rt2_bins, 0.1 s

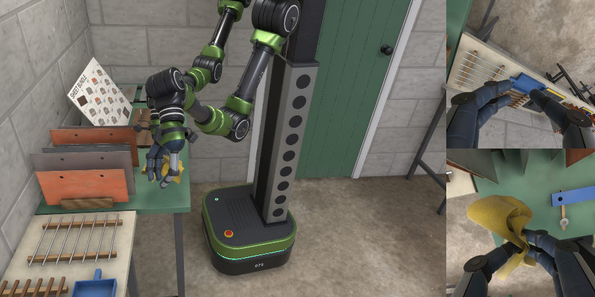R 479 340 935, -1 1 -100, -24 -97 -1, 0, tips 0 -5 145, 12 9 146, -12 8 146. L 506 594 1056, 31 24 -92, -40 91 10, 24, tips 0 21 146, 12 -20 146, -12 -20 146. Base. Camera 536 1246 1583, -24 -80 -56, -97 25 5

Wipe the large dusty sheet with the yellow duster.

0 125 111 129 132 131 122 254 128 128 128 128 128 128 128 128 128 128 128 128 128 128 128 207 128 128 128 128 128 128 128 128 128 128 128 128
